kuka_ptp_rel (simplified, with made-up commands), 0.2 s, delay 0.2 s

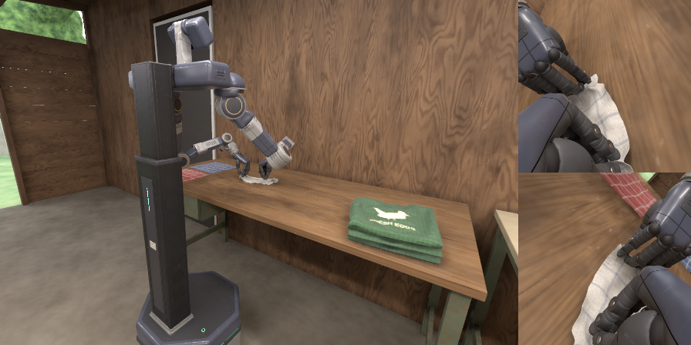R joints 31 47 -63 64 79 -87 -86, 479 -101 842, 0 3 -100, -29 96 3, 0, tips 12 41 124, 21 46 124, 4 50 125, -13 47 122, -28 49 110. L joints 18 17 -35 91 41 -81 -54, 437 34 841, 1 -3 -100, -29 96 -3, 0, tips 14 -35 126, 21 -47 125, 4 -48 126, -13 -47 122, -28 -49 110. Torso joints 625. Base. Camera -634 -905 1243, 77 58 -26, 61 -79 2

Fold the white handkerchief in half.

R: PTP_REL {A1 0.04, A2 0.25, A3 0.22, A4 0.48, A5 0.10, A6 -0.43, A7 0.51}
R: SET_thumb({thumb_x -0.9, thumb_y -7.7, thumb_z 2.6})
R: SET_index({index_x 0.3, index_y 4.8, index_z 1.6})
L: PTP_REL {A1 -0.09, A2 0.35, A3 0.06, A4 0.53, A5 0.11, A6 -0.61, A7 0.59}
